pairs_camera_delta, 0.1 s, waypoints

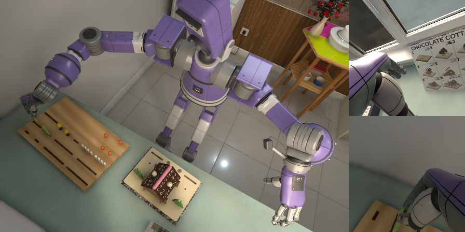R -641 -11 1043, -28 69 67, -81 -55 22, 3, tips 16 34 124, 16 59 125, 6 45 63, -11 43 56. L 287 249 687, -15 55 82, -3 -83 55, 96, tips 15 12 123, 21 -106 124, 4 -106 125, -13 -107 122. Base. Camera 1057, 14 -55 -82

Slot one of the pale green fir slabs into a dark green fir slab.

R: position x=+51 y=-1 z=-44 rotation rx=+1.2 ry=-3.2 rz=-4.9 grip=-3 thumb thumb_x=+1 thumb_y=+12 thumb_z=-3 index index_x=+2 index_y=-11 index_z=-4 middle middle_x=+0 middle_y=+0 middle_z=+0 ring ring_x=+0 ring_y=+0 ring_z=+0 | L: position x=+0 y=+0 z=+0 rotation rx=-0.1 ry=+0.1 rz=+0.0 | base forward=+1 left=+1 turn_left=+0.0
